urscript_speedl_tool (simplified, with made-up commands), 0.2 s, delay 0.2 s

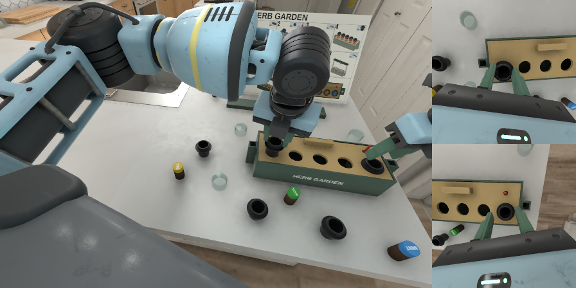R 371 311 262, -4 96 27, 100 2 7, 46. L 143 311 308, 12 96 26, 90 0 -44, 34. Base. Head 26 47. Camera 1342, 0 73 68, 100 0 0

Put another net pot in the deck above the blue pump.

right: speedl(in_tool([0.000, 0.000, 0.000, 0.00, 0.00, 0.00]), a=5)
right: rq_move(148)
left: speedl(in_tool([-0.017, 0.002, 0.056, 0.00, 0.00, 0.00]), a=5)
left: rq_move(252)
set_base([0.000, 0.000, 0.00])
set_head([0.00, 0.00])
